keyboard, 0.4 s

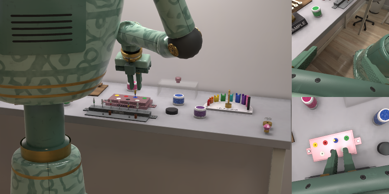R -27 477 1594, 9 93 35, 96 1 -27, 15. L -467 494 1423, 73 63 27, 18 20 -96, 110. Base. Camera 554, 1 31 95, 100 -2 0

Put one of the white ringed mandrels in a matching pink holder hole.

R> d5 f4 s70
